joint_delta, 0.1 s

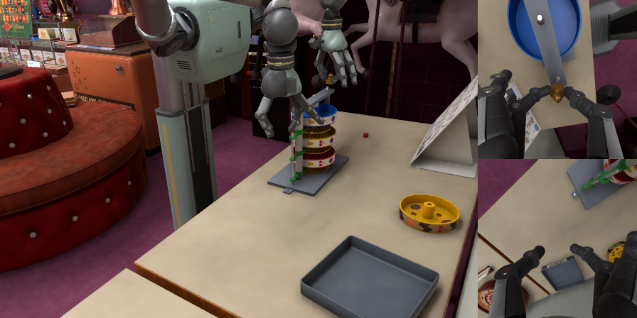R joints 135 46 -134 106 -74 26 83, 513 -318 1047, -1 0 -100, 51 86 -1, 41, tips 0 -30 145, 23 102 129, 0 29 147, -23 98 133. L joints 128 20 -112 109 -70 30 158, 475 63 1078, 1 -1 -100, -94 33 -1, 18, tips 0 19 144, 23 -78 145, 0 -16 146, -23 -77 145. Torso joints 730. Base. Camera 942 -1075 1385, -54 73 -43, 82 57 -6

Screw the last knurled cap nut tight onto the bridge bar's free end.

R500500500500500500500501t500500499i500500500m500500500r500504496 L493488507499502496513485t500484494i500500500m500524488r500499500 B500500500
